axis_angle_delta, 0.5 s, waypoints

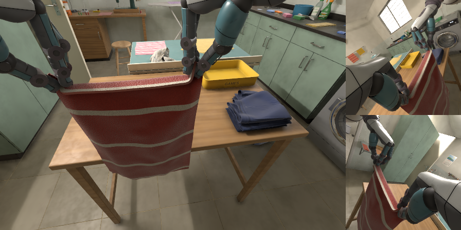R 531 -103 337, 17 18 -97, 69 68 25, 0, tips 21 47 154, 31 63 155, 4 59 153. L 528 136 335, 18 -18 -97, -68 69 -25, 0, tips 18 -44 153, 30 -61 154, 7 -63 155. Base. Head -10 42. Camera 258 -14 465, 73 -13 -67, -17 -99 0

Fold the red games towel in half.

right position: 4.2 -0.1 -1.7; rotation: -0.77 0.64 0.02 1.1; thumb: 0.5 3.9 -1.8; index: -0.3 -2.6 -1.3; middle: 0.3 -1.0 -0.6
left position: 4.3 0.0 -1.6; rotation: 0.76 0.65 -0.06 1.4; thumb: 0.8 -3.9 -1.7; index: -0.2 2.5 -1.3; middle: 0.0 1.4 -0.8
base: 0.0 0.0 0.0
head: -0.1 0.0
